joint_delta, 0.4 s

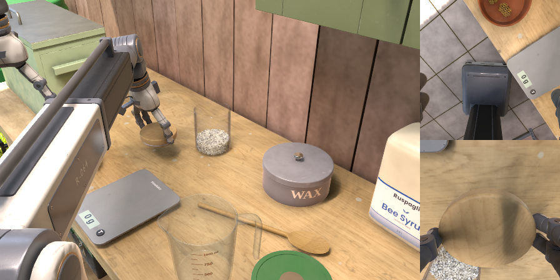R joints 5 91 205 -10 -81 -44, 711 -263 81, 15 -18 -97, 76 64 0, 91, tips 0 -58 146, 12 50 147, -12 51 147. L joints -21 111 124 0 -111 111, 523 -14 264, 0 0 -100, 0 -100 0, 126, tips 0 75 145, 12 -74 147, -12 -74 147. Torso joints 681. Camera -200 -389 619, 85 -2 -53, -3 -100 -3

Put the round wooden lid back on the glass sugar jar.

R527577516505427461485t500529499i500478498m500477498
